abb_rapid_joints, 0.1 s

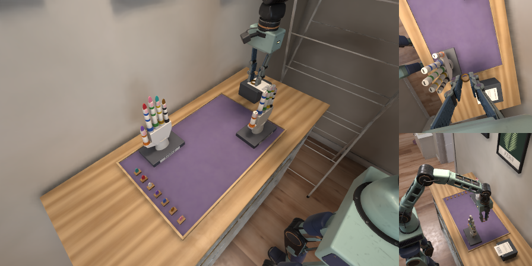R joints 19 30 -3 88 2 61 -109, 532 -193 234, 1 -1 -100, 100 -5 1, 22. Torso joints 441. Base. Camera 219 416 658, 47 -47 -75, -71 -71 0
MoveAbsJ [19.0,30.2,-2.8,88.3,1.6,60.9,-109.1], vmax, fine, tool0;
g_MoveTo 21.6;
Set_torso [441.4];
Set_base [0.0,0.0,0.0];

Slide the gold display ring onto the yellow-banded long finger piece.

MoveAbsJ [19.7,24.0,-2.9,91.1,1.2,64.8,-109.8], vmax, fine, tool0;
g_MoveTo 0.3;
Set_base [-0.1,0.0,0.0];
